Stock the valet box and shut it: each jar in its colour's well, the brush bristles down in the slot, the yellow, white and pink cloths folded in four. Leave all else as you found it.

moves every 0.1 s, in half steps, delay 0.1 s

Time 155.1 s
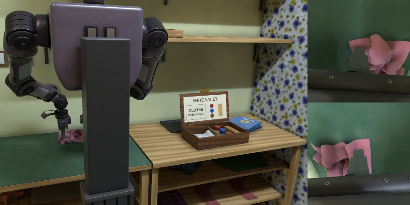C515 R412650635483597520536525410000e487565576 L384650621499599515462485591000e372556539

R501520496496500496500 L500520494
R501514499497500497500 L500518489497500500500
L500506494
hold
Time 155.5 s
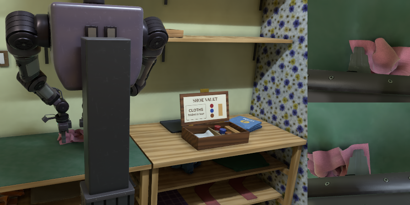C515 R412657635487598515537519409000e480561577 L384657621499599510462490592000e379552545

hold
R522508482490500490500 L495506468487500499500
R543508466481500482500 L491506442480500498500
R558508453480500481500 L488506425484500499500
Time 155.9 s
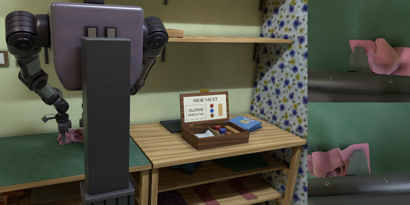C515 R413657634489599512537516408000e479561578 L384657620499600508462493592000e380551546

R565508446483500486500 L486506418492500500500
R566508441490500490500 L488504414
R563506442494500495500 L495504415
R555506439 L506504423
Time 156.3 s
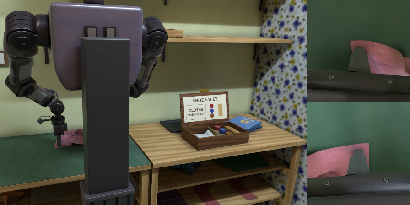C515 R423657625498600502538502408000e486565575 L381657607500600501462499593000e369558535

R543506436 L518504429
R538506434 L522504430
R536506430 L523504429
R535506428 L525504430
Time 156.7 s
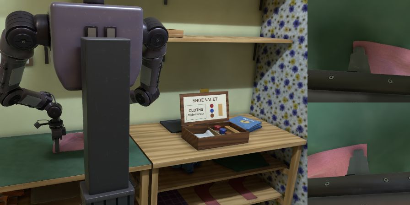C515 R432657613499600501538501407000e498571567 L384657592500600501462499593000e363563522

R535506428 L526504428
R535506428 L526504428
R533506430 L525504430
R532506434 L524504434
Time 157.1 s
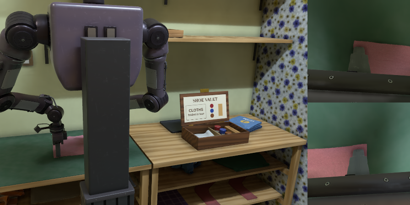C515 R438657599499600501538501407000e507575558 L390657579500600501462499593000e359566511

R528506441 L521504443
R520506461 L512504461
hold
hold
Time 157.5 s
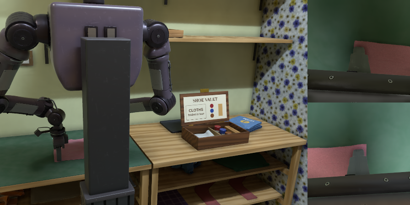C515 R442657589499600501538501407000e514576552 L394657569500600501462499593000e358567504

hold
R507474493504500504500 L500472492507500501500
R506442497510500510540 L498440496516500501540
R492414520516500515540 L493414519521498501540
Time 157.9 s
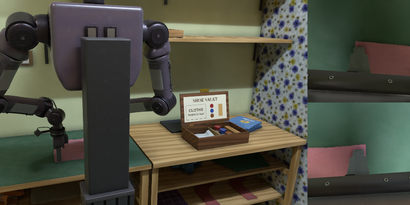C515 R442655588498600502538502408000e516576550 L394655569500600503462497593000e356566502

R481408540517500516540 L487406543523500502540
R471410557517500516540 L479410563524500504540
R467416565516500515540 L477418571521500504540
R472430559514500511528 L481432561517500502535
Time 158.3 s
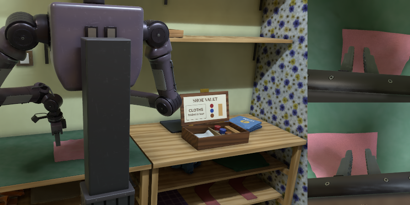C515 R440639594488598513537516409025e519575549 L392638575499598518462483591018e350562499

R479448543510500507500e475504506 L486446544513500501500
R489470520504500504500 L494470521507500501500
L499488504
hold
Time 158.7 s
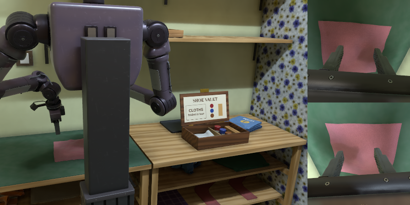C515 R434625606480596521535527411060e514576550 L387625587497596529463472588060e349560502

hold
hold
hold
R496522507496502496500 L500524508493500499500
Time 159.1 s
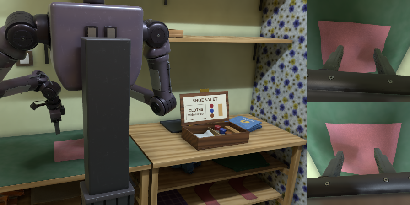C515 R434625606480596521535527411060e514576550 L387624587497596529463472588060e349560502

R489546514488502489500 L501550520484502499500
R485566522483502484500 L500568533476504499500
R482576525480504481500 L498576537472504498500
R485572522480504481500 L500572533470502497500
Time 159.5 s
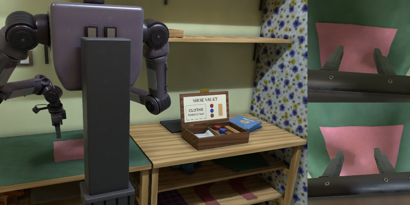C515 R432634609488598514536517408060e507576555 L387634591498598519464482591060e354562511

R489560514480504484500 L501562523474502498500
R493554507488502489500 L500554514484502499500
R496548504 L499550507
R503540503 L499542501
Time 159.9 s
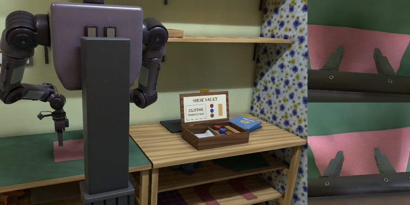C515 R428649613500600500535500406060e494572565 L387649598500600500465500594060e364561527

R503534500 L500532497
R500526500 L500524497
R500518500 L499520499
R501508499 L500510500
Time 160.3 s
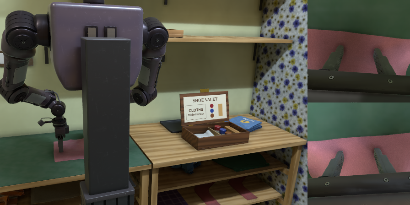C515 R428657614500600501535500406060e494570568 L387657598500600500465500594060e367561529

hold
hold
R504506498500500500490 L499506499500500500490
R504504498500500500490 L497506497500500500490
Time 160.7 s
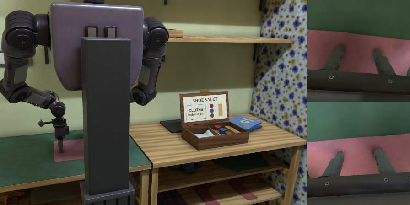C515 R428657614500600500535500406060e493570568 L387657598500600500465500594060e367561529

R506504500500500500490 L496506496500500500490
hold
R508504500 L496506496500500500490
R508504500501500501490 L494506495500498500490
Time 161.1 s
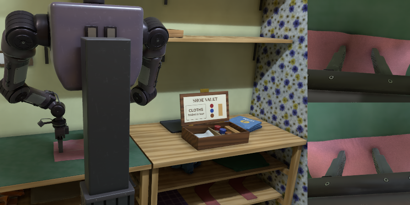C515 R429657614500600500535500406050e493570568 L386657598500600500465500594044e367561529

R506504500500500500490 L497506494499498501490
R503504500500500500490 L498506496500500503490
R501504499500500500490 L500506497500500500490
R500504497500500500490 L501506496500500500490
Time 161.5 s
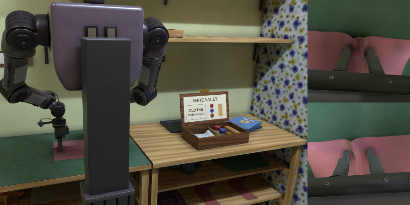C515 R429657614500600500535500406034e494570568 L386657598500600500465500594032e367561529

R500504497500500500490 L501506499500500500490
R498504496500500500490 L503506497500500500490
R498504496500500500490 L503506497500500500493
R498504496501500501492 L504506496500500500493
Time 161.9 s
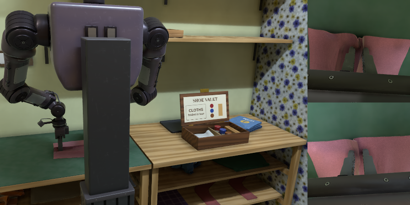C515 R429657614500600500534500406013e493570568 L386657599500600500465500594010e367561529

R498504496501500501494
hold
hold
hold
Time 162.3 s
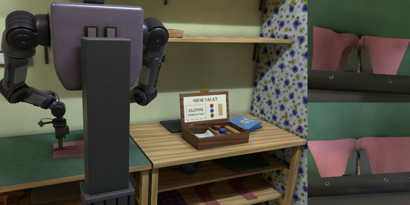C515 R428657614500600501534501406004e494570568 L387657599500600500465500594005e367561529

hold
R500478494502500504500 L503480497506500500500
R500452494507500507500 L503452497510500501500
R504426501512500511495 L503424503516500501495
R509416508513500512500 L507412513517502502500
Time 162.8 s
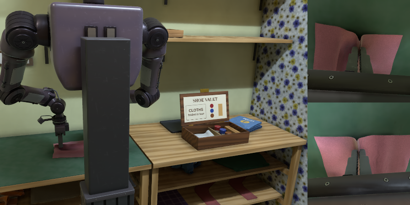C515 R428651614496600505534506406003e497572566 L387651599499600505465495593004e364562526

R516418526513506512500 L515418536517506502500
R524432545513512510500 L522432562517512502500
R527448559510516507500 L524450580514516502500
R530462564507516507500 L525464587511516502500
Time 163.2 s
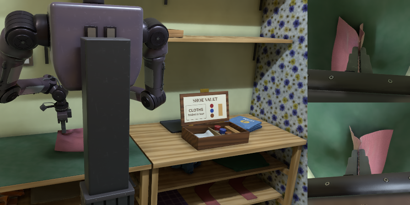C515 R432634621489598515528518406002e504573562 L390634609499598519471482594003e360560525

R530468564507516507500 L527468588510516504500
R531470560509516505500 L525468584510516504500
R528474549509514505500 L520472566510512501500
R519480535507510504500 L514480546507508501500
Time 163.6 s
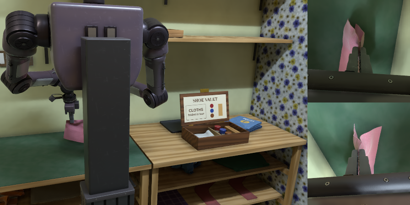C515 R439628635486597522515524404002e506572565 L395628628499597525483475595003e366554538

R509488517 L508488524504506501500
hold
hold
hold
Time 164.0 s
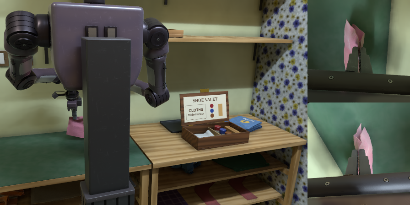C515 R441626639486596525512526404002e508571566 L397626633499596528486472595003e369551542

hold
hold
hold
L498500496
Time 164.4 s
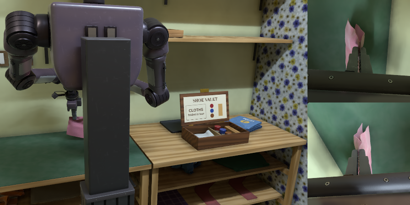C515 R441626639486596525512526404002e508571566 L397626633500596528486472595003e369551542

hold
hold
hold
hold
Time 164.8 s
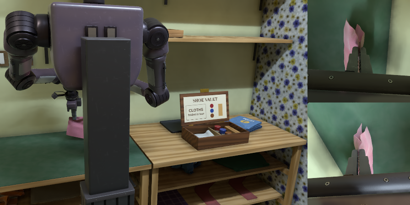C515 R441626639486596525512526404002e508571566 L397626633500596528486473595003e369551542

hold
hold
hold
B497493502
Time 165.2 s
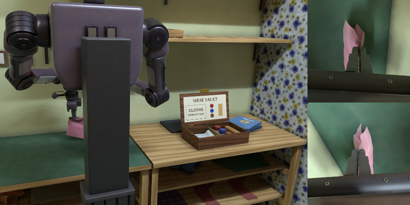C515 R441626639486596525512526404002e508571566 L397626633500596528486473595003e369551542

B491482505
B485469509
B480458512
B476450514
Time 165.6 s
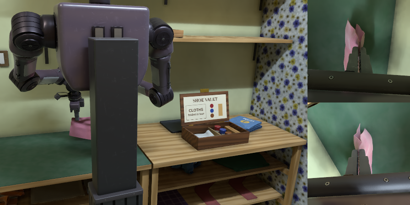C515 R447626638486596524514526405002e514571566 L403626631500596528484473595003e376551540

B474447515
B474446515
B476449515
B478455514
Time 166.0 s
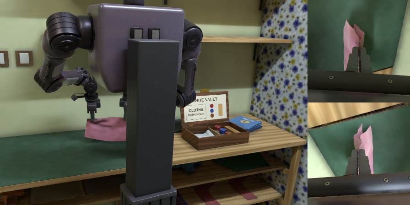C515 R466626636484596524518526405002e537571568 L423626628498596528481472594003e399551535

B482464511
B488474507
B494487504
B498494502
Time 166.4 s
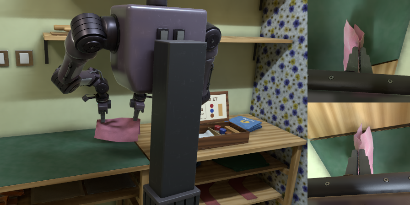C515 R480626636483596523521526406002e552571570 L437626626497596528477472593003e416551532

B497491503
B493481506
B488470509
B484461511
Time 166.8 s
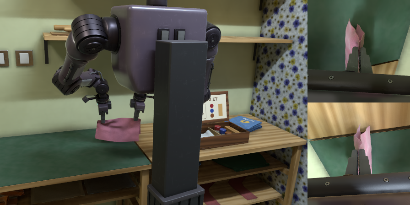C515 R481626636484596523523526406002e557571571 L439627625498596527475473593003e421551532

B482453513
B480448516
B479444517
B479442518
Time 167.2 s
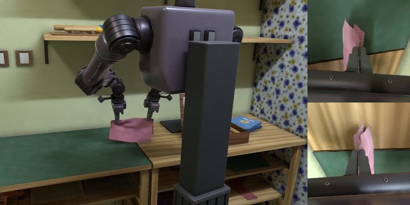C515 R500626638482596522526526407002e575571575 L458626625495596527472472592003e441551531

R499498499 B479442518
B479443518
B480446516
B481451515
